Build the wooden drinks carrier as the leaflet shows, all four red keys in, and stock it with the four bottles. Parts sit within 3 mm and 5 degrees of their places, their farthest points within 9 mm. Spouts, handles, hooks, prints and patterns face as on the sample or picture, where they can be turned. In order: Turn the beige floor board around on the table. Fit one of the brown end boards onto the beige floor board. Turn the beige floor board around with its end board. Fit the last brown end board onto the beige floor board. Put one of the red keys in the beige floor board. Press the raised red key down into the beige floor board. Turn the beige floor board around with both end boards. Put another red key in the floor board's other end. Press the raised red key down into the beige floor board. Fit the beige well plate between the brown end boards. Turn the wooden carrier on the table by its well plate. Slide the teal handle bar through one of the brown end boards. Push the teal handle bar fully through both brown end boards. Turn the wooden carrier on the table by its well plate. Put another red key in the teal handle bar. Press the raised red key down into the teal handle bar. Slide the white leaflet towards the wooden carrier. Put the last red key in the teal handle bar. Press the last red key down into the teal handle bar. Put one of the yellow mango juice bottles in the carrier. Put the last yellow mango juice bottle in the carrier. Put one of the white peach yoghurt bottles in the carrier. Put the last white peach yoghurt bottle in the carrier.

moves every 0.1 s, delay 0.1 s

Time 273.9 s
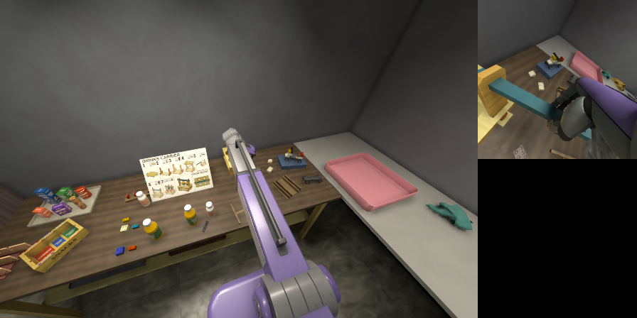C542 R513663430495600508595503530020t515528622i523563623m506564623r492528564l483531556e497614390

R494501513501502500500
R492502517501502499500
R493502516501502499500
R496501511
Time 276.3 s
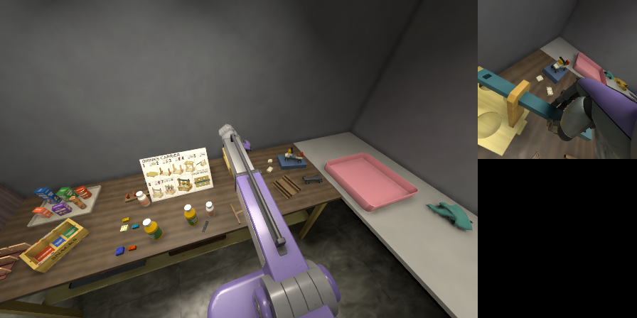C542 R507665444495599510596502528020t515528622i523563623m506564623r492528564l483531556e491616403

R497502516501499501500
R498501511
hold
hold
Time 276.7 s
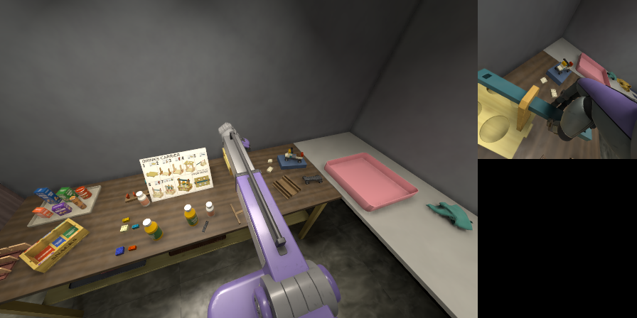C542 R506666449494599510596503529020t515528622i523563623m506564623r492528564l483531556e491616408

hold
R501500500
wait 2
R499501506501500500500
R497502512
R496502516501499500500
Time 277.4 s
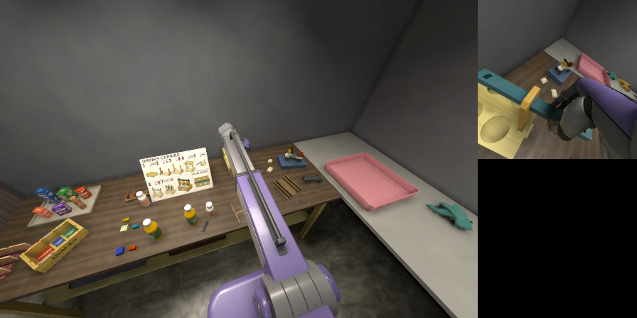C542 R506666450494599511596502529020t515528622i523563623m506564623r492528564l483531556e490617409

R496502515
R498501510
hold
hold
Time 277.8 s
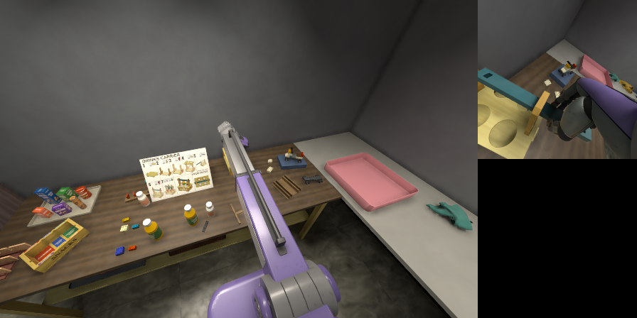C542 R504667455494599511595502530020t515528622i523563623m506564623r492528564l483531556e489617414

R501500500501500500500
hold
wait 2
Rt503513496i499493498m500496498r500500499
Rt499500500i500499500m500501500r500500501
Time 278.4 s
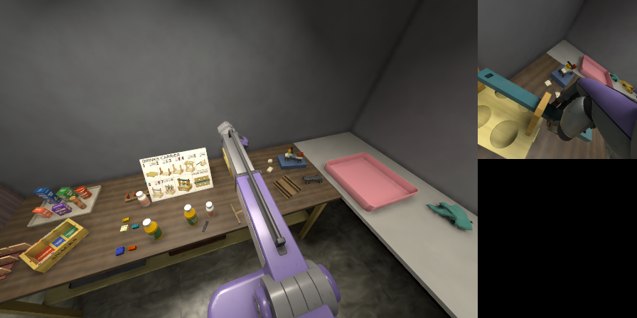C542 R504667455494599511595502530020t515528622i523563623m506564623r492528564l483531556e489618414

Rt500499500i500501500r499500500
Rr500500499
Rt501500500i500501500m500501500r500500499
Rt501499500i500501500
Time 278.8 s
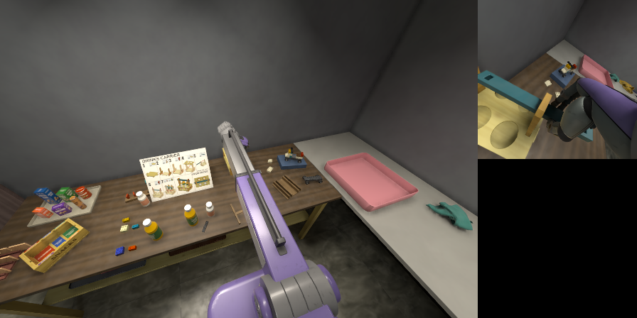C542 R504667455494599512595502530024t514526622i523565623m506565623r492528564l483531556e489618414

Rt501496500i500505500m500506500r500500501l500500501
Rt501492500i500509500m500509500r499501506l499500505
Ri500510500m500509500
Rt500496500i500508500r499503507l500501509
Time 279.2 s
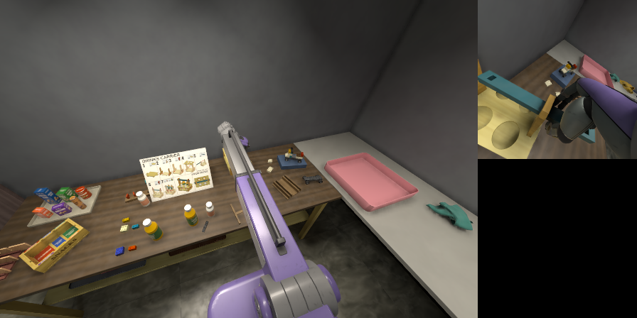C542 R504667456494599512595502530036t515521622i523571623m506572623r492529568l483531559e489618414

Ri500504500r500502507l500501505
Ri500501500m501501500r500502507l501500506
R501493499l500500505
R501481497l500501505
